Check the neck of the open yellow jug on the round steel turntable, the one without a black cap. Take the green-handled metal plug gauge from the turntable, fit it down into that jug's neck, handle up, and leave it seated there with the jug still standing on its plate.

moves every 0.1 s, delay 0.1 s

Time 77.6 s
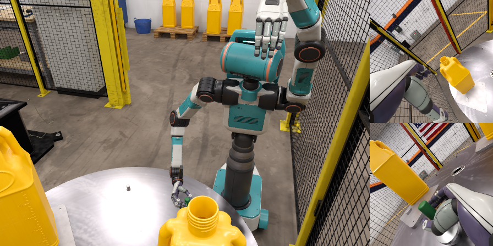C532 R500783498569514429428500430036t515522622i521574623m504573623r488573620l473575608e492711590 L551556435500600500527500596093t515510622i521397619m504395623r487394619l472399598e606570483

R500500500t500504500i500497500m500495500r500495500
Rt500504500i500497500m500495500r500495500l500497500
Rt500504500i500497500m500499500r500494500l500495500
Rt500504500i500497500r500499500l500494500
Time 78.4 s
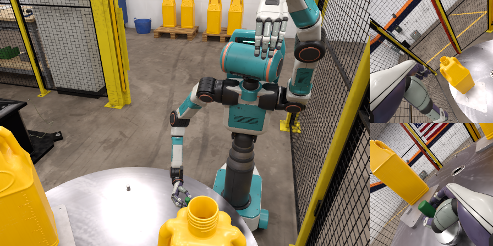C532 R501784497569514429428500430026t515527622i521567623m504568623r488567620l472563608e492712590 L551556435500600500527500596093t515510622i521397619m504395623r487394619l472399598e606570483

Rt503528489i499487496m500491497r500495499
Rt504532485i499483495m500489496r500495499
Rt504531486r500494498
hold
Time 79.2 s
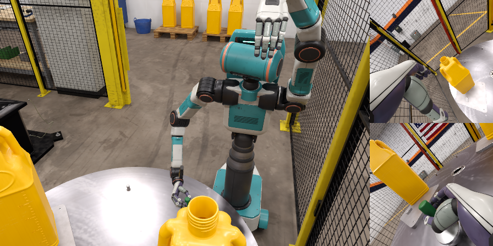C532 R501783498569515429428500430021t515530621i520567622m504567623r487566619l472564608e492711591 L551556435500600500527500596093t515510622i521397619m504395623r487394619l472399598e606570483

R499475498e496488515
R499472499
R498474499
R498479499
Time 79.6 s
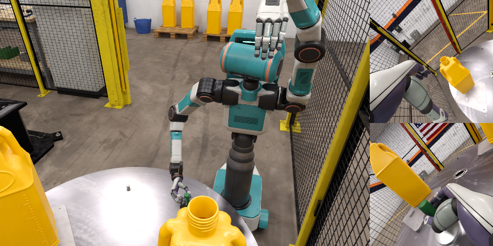C532 R500772497569515429428500430021t515530621i520567622m504567623r488566619l472564608e489705597 L551556435500600500527500596093t515510622i521397619m504395623r487394619l472399598e606570483

R499486499
R499492500
hold
Rt503530486i500483495
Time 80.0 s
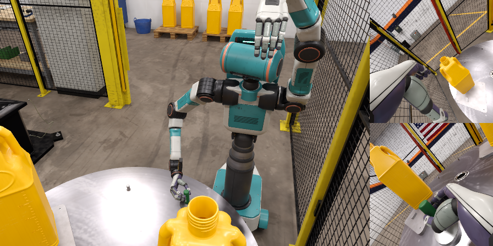C532 R500768497569514429428500430021t515530621i520567622m504567623r488566619l472564608e488703599 L551556435500600500528500596093t515510622i521397619m504395623r487394619l472399598e606570483

hold
hold
R500493499
R498484497
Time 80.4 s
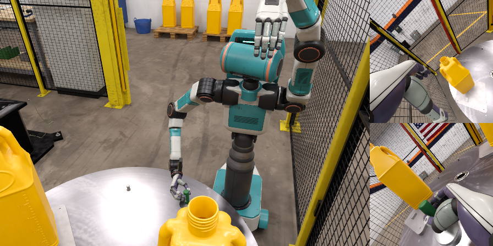C532 R500768497569514429428500430021t515530621i520567622m504567623r488566619l472564608e488703599 L550556435500600500528500596093t515510622i521397619m504395623r487394619l472399598e606570483

R496475495
R495468493
R494462490
R492456488
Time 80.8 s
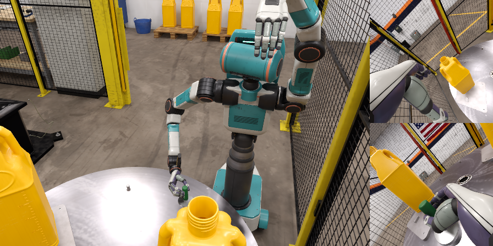C532 R497755493569515429428500430021t515530621i520567622m504567623r488566619l472564608e484696603 L551556435500600500528500596093t515510622i521397619m504395623r487394619l472399598e606570483

R491452485t502529487
R491450482499501500500
R490450479
R490450477499501500500
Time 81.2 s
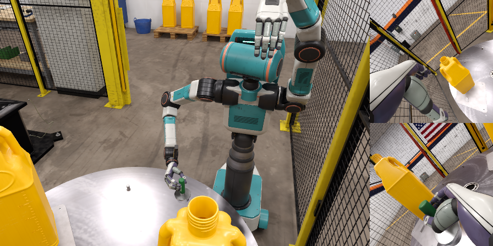C532 R493734486568514429428500431021t515530621i520566622m504567623r488566619l472564608e479688606 L551556435500600500527500596093t515510622i521397619m504395623r487394619l472399598e606570483

R490451475499502500500
R490452474
R490452473500502500500
R491453472500502500500
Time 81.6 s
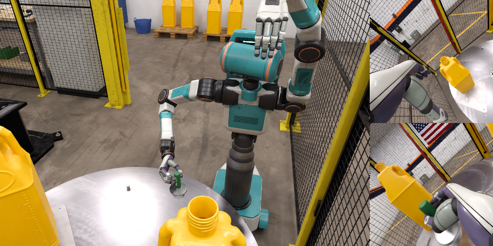C532 R489716476567514427427500432021t515530621i520566622m504567623r488566619l472564608e476686605 L551556435500600500527500596093t515510622i521397619m504395623r487394619l472399598e606570483

R491454471499503501500
R491454470499503501500
R492454469499503500500e490515473
R493454469500503500500e487514467
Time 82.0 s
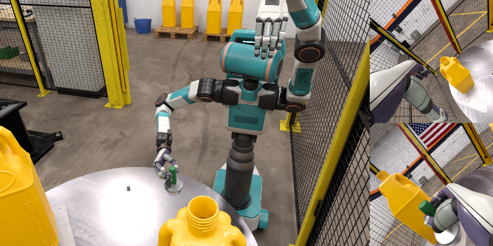C532 R484694461564515425424499435021t515530621i520566622m504567623r488566619l472564608e471692594 L551556435500600500527500596093t515510622i521397619m504395623r487394619l472399598e606570483

R495454470500503501500e486513463
R496454470499503501500e484509459
R496453470499504501500e482505455
R497453470500504501500
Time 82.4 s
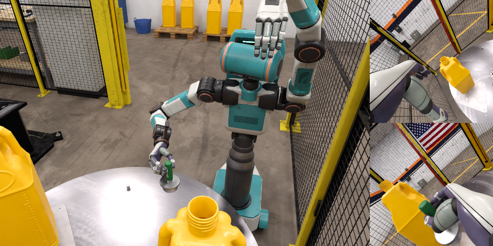C532 R482674447560515422421498439021t515530621i520566622m504567623r488566619l472564608e463695576 L551556435500600500527500596093t515510622i521397619m504395623r487394619l472399598e606570483

R499453470500503501500
R500452471499503501500
R501452472499503500500
R502452472499503500500 L501499501
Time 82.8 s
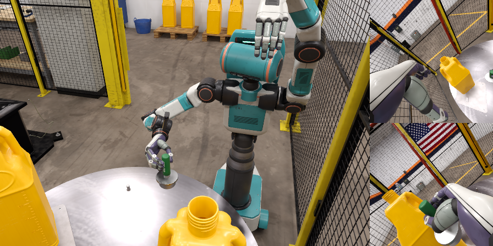C532 R481654434556516419418498443021t515530621i520566622m504567623r488566619l472564608e455691554 L551556435500600500528500596093t515510622i521397619m504395623r487394619l472399598e606570483

R504451472499503501500
R505451471500503501500 L501499500
R506452471500503501500
R508452471499503501500e505477444
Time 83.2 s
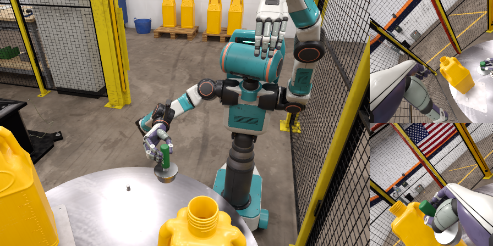C532 R482637423553516417416497446021t515530621i520566622m504567623r488566619l472564608e453686536 L551556435500600500527500596093t515510622i521397619m504395623r487394619l472399598e606570483

R509452471
R509452471499502501500
R511453471500502501500
R512454471500502500500 L500500501
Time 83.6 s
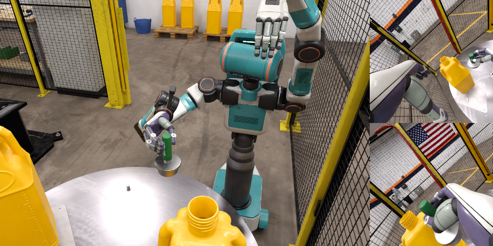C532 R486614408550517415414496449021t515530621i520566622m504567623r488566619l472564608e458672507 L551556435500600500527500596093t515510622i521397619m504395623r487394619l472399598e606570483

R514456470499502500500
R515458467e522466461
R517461464499501500500e524466465
R519465462
